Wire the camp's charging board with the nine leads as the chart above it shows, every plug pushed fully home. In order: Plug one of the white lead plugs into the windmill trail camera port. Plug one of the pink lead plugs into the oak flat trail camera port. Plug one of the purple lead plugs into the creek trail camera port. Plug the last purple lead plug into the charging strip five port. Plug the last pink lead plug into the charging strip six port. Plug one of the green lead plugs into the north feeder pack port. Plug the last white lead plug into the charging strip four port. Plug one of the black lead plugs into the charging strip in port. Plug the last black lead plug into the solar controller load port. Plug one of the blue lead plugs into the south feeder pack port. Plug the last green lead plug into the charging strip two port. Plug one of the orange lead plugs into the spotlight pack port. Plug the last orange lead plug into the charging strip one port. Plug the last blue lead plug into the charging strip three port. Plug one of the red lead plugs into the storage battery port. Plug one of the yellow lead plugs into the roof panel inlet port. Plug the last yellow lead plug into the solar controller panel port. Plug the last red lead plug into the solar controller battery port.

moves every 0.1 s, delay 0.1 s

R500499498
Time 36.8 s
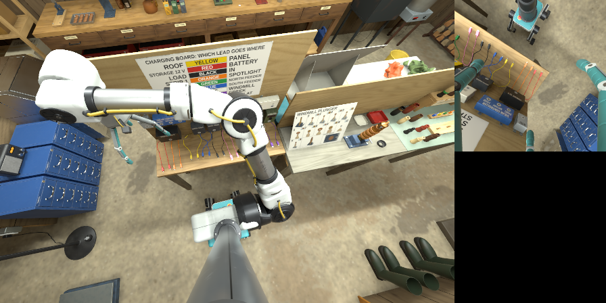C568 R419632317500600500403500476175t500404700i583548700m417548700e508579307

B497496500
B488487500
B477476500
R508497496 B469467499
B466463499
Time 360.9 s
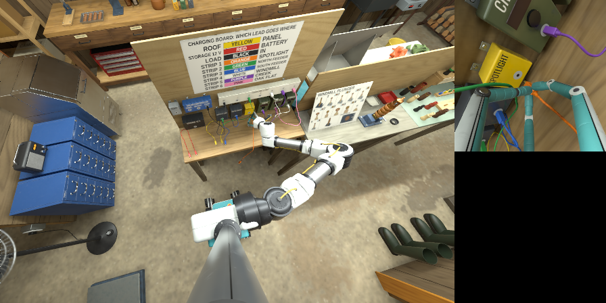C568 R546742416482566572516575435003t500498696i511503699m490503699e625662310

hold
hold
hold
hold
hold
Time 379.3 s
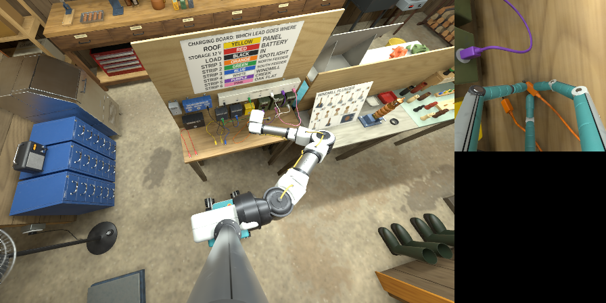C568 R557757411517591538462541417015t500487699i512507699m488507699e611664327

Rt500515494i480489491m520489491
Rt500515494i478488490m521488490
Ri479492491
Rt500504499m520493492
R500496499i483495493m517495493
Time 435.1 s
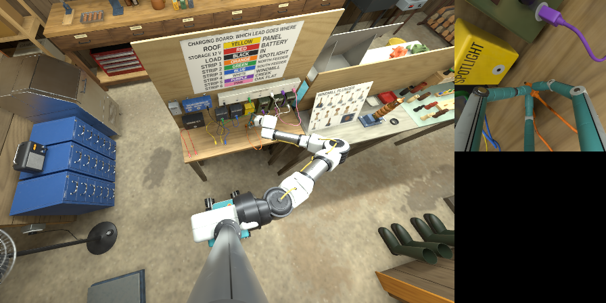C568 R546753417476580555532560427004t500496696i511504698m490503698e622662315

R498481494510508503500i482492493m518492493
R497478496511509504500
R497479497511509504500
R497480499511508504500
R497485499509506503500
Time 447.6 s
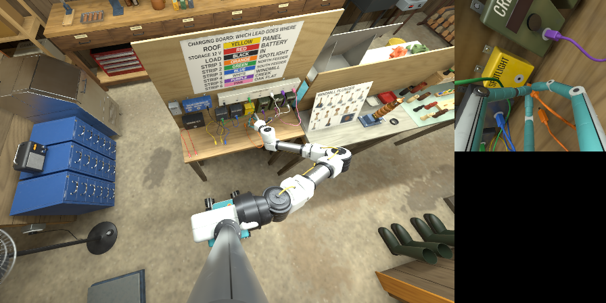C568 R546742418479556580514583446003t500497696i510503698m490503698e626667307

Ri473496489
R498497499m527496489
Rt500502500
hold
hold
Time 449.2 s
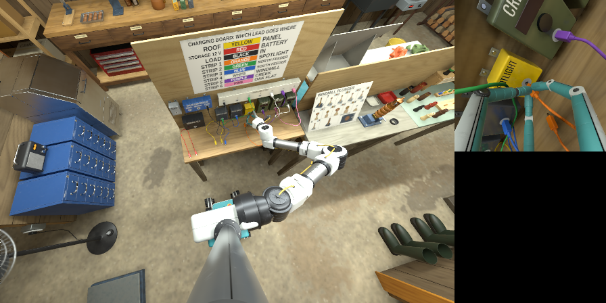C568 R544742423480554582513584447003t500498696i510502698m490503698e624669311

hold
hold
R498498501
hold
R498498502
R498498502
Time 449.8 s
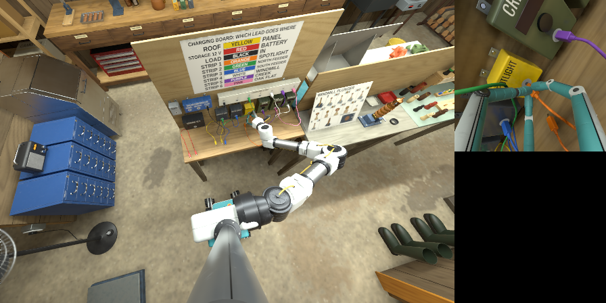C568 R544742423480554581513584447003t500498695i510502698m490503698e624669311

R498498503
R498497503
hold
hold
hold
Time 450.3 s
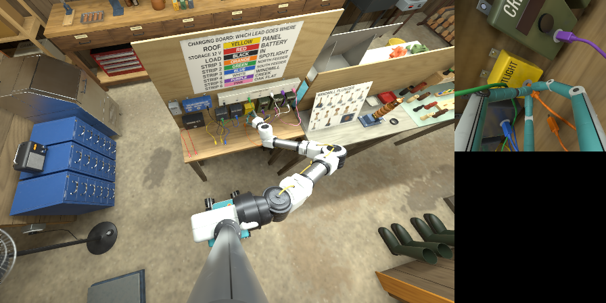C568 R544742424480554581513584447002t500498695i510503698m490503698e623669312

R498499503
hold
R498498504
R498498504
hold
hold
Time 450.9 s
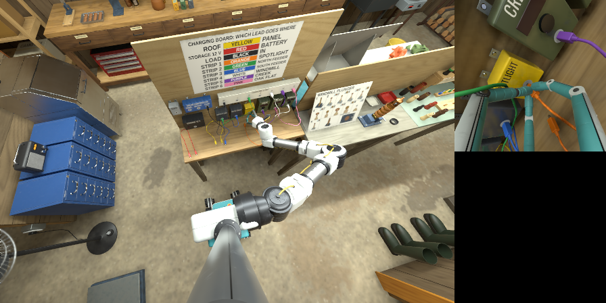C568 R544742425480555581513584447002t500498695i510503698m490503698e623669312

R498498504
R497498505
R497498506
hold
hold
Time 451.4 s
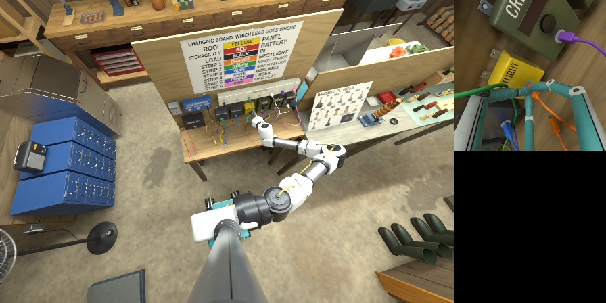C568 R543741425480555581513584447002t500499695i510503698m490503698e623669313

R498499505
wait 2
R498499505
R498499506
R498499507
R498499508
hold
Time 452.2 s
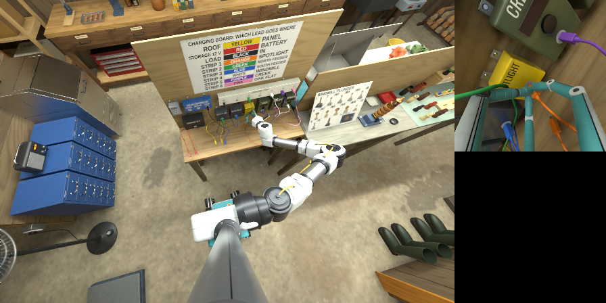C568 R543741426480555581513584447001t500500694i510503698m490503698e623669314

hold
hold
R498499504
R498499503t500506499i476489490
R499499502t500500501i483493493m517493493
Rt500489504i495500499m505500499
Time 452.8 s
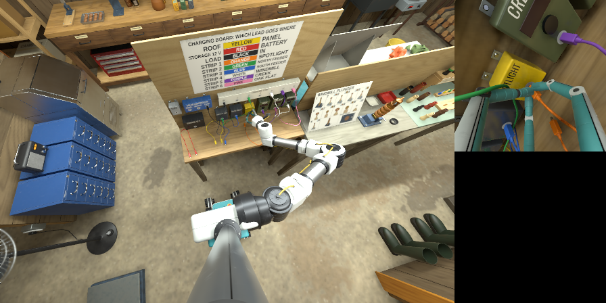C568 R543741426480555581513584447002t500501694i510503698m490503698e622669314

Rt500482505i504505501m496505501
Rt500482504i506506501m495506501
Rt500491502i506506501m495506501
Rt500494502i503503501
Rt500494502i500501500m499500500
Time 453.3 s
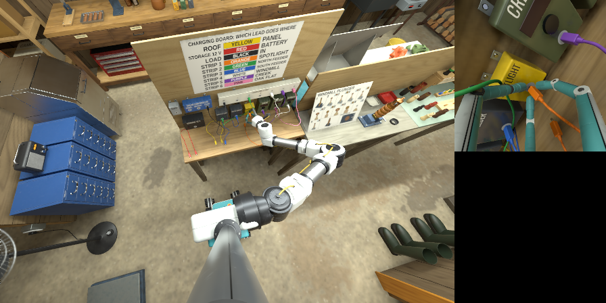C568 R543741426480554581513584447021t500486698i516509699m484509700e623669313

Rt500493502i499499500
Rt500492502m501499500
hold
R500498496t500491503
R501498493t500491503
R501498493t500491503
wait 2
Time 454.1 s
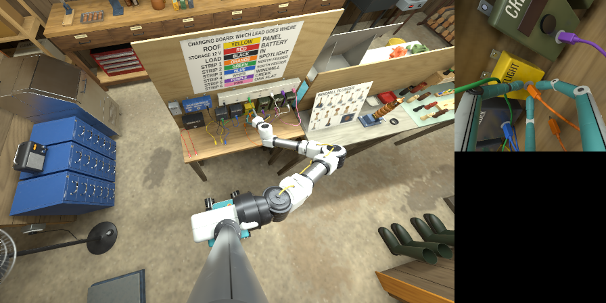C568 R544741425480554581513584447025t500479701i515509700m485509700e623669312

Rt500499500
Rt500500499
hold
R499499498501500500500t500503499
R501501493506500501500t500504499
R502504488512501503500e505509490
R503508486520501505500e504516489
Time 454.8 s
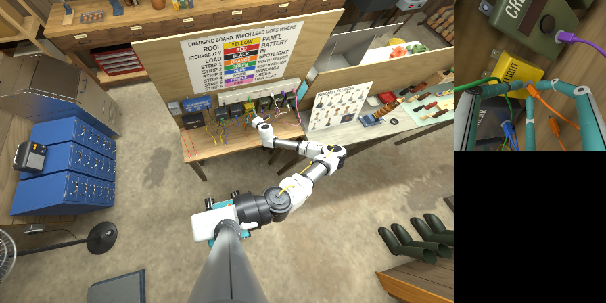C568 R544741424480553582513585449024t500480700i515509700m485509700e624670311

R502511487526500507500t500502500i498499500m502499500
R500512488528499507500t500502499i497498499m503498499
R499511489526498507500t500506498i492495497m509495497
R498507491519498505500t500510497i488493495m513493495
Rt500512496i485491494m516491494
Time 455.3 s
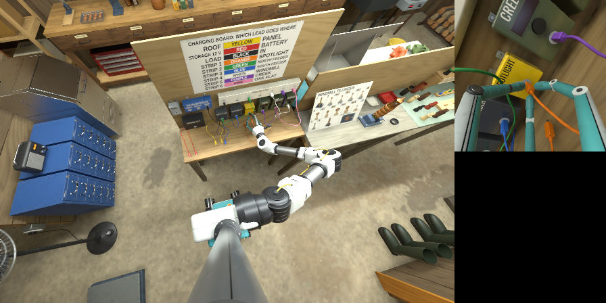C568 R545744420478520595504598480012t500486698i510505698m490506698e622680309

Rt500509497
R498499498t500506499i490496497m509495497
Rm510496497
Ri489496497
Rt500507498i488495496m512494496
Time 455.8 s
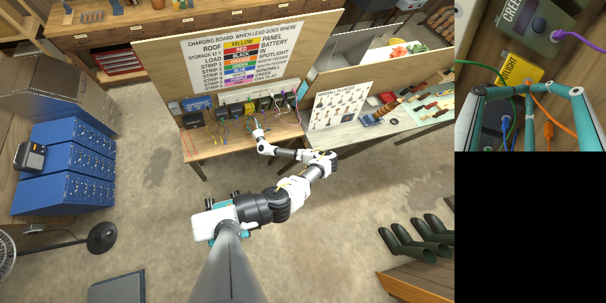C568 R545744420476514596503599487002t500492697i507503697m494503697e622681309

Rt500508497i488494495
Ri487494495m513493495
Rt500509497
Ri486493494m514493494
R498498500
R498497501
R497497504
R496497508
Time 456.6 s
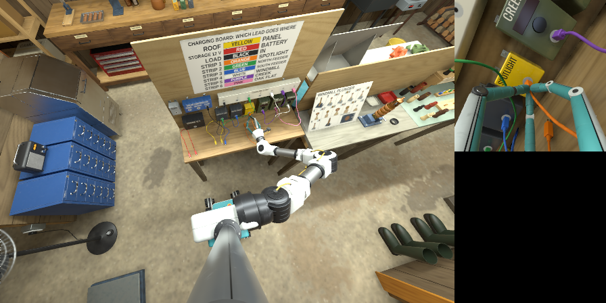C568 R545744420476514596503599486002t500493697i507503697m494503698e622681309

R496497511
R496496513
R496496513
hold
hold
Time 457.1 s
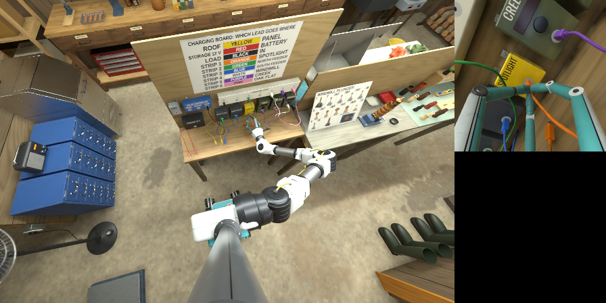C568 R544744422476514596503599486002t500493697i507503697m494504697e621682311

hold
R498497504
R499497499i486493495
R499498498t500503499i491496497m508495497
Rt500495501i501502500m498501500
Rt500489502i508506502m491505502
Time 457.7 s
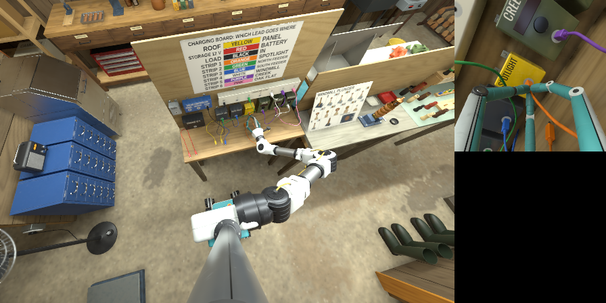C568 R544744421476514596503599486002t500493697i507503697m494504697e621682310

R498497499t500489502i509506502m490506502
Rt500493502i508505502
Rt500499501i503501501m497502501
R501497495
R501496491499500500500m501500500
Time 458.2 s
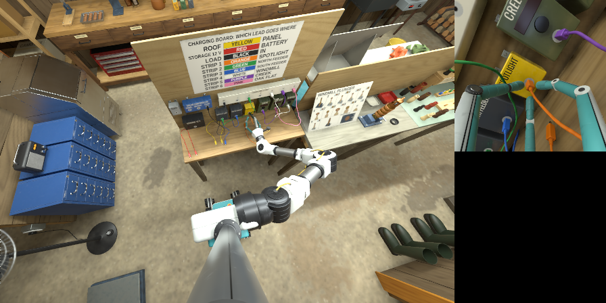C568 R544743421476514596503599487025t500481700i516509699m484509699e621682309

R501493483497501499500i499500500
R500490475494502499500t500501500
R496487468489505498500t500505498i494497498m506496498
R490488465484508497500t500501500i499499500m501499500
R481493466479510497500
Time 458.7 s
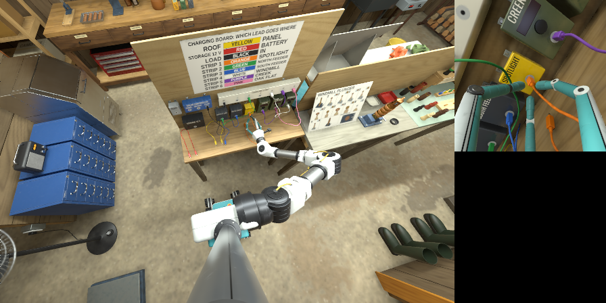C568 R545741413480522595503598478017t500485699i513508699m487507699e625678305

R473501469477512497500e490501515
R469512476477513497500
R469521484479514497500
R473524492483513497500
R478523498488512498500
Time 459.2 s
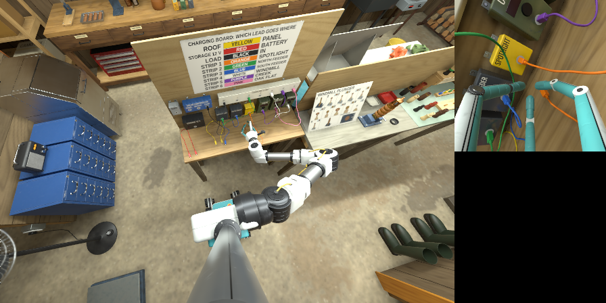C568 R537745404494547588501588453020t500484700i514508699m486508699e620680312

R485517501492509499500
R490512502495507500500
hold
R497503500
hold
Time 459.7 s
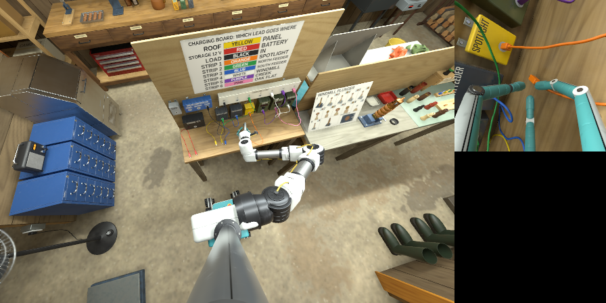C568 R532753404505557582496582443020t500484700i514508699m486508699e611686320

hold
hold
hold
R503499507495496499500
R507500515490493499500
R511500522486490499500
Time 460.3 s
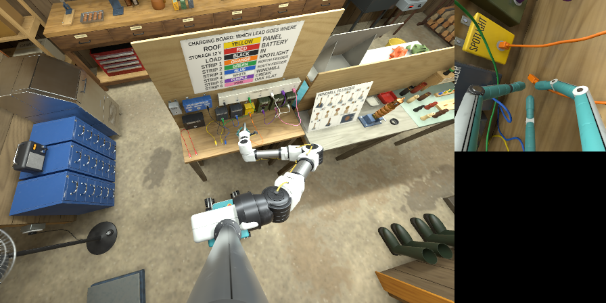C568 R532753405505559580497580441020t500484700i514508699m486508699e612684321

R511501523485489500500
R508504517489491500500
R504508509
R501509502
R500507500
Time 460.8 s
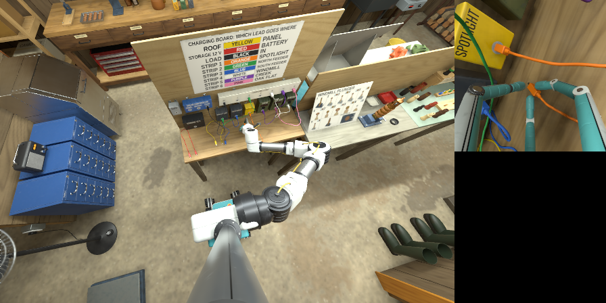C568 R535756411497571571504571430020t500484700i514508699m486508699e614679320

hold
hold
hold
Rt500503500i497499500m502499500
Rt500504499i496498499m504498499
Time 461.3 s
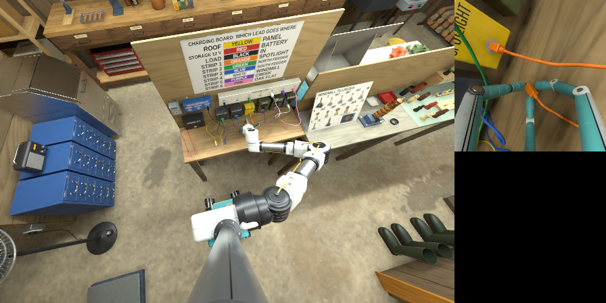C568 R535758411496571570505570429020t500484700i514508699m486508699e614679320

Rt500509497i488494496m511493496
Rt500501500i499499500m501499500
Rt500506498i491495497m509496497
R499497498t500512496i482491493m518492493
R499495498t500517493i477488489m523488489
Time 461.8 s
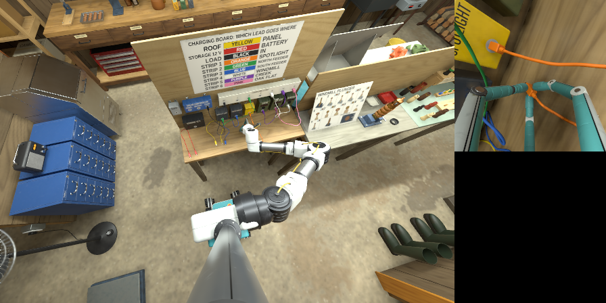C568 R535758411496571570505570429010t500490698i511505699m489505699e614679320

R499492499
R499489499t500513495i477489490m523489490
R499489499
R499489499
R500491499i477489490
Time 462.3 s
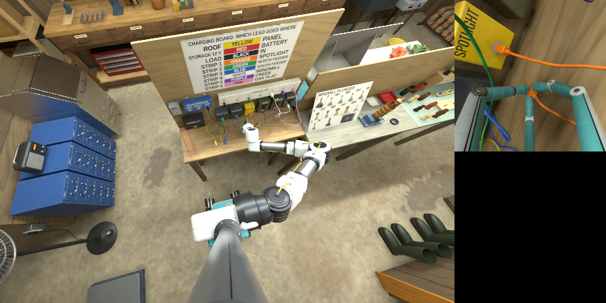C568 R535755411496571570505570429007t500493697i510504698m490504698e615678320

R500492499
hold
hold
R499497499
hold
hold
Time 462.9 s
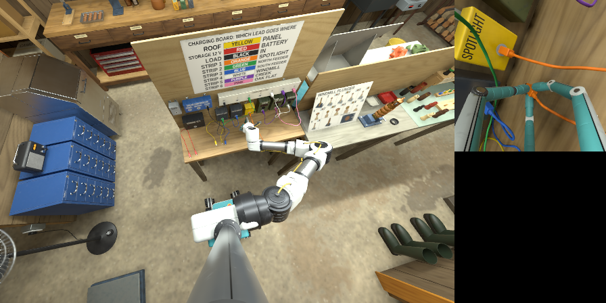C568 R535753411496571570505570429007t500493697i510504698m490504698e615677320

hold
R500494495t500511496i476490490m523490490
R500488491499499500500
R499477487499498500500
R498465484499496500500
R494452482499494500500e514477490
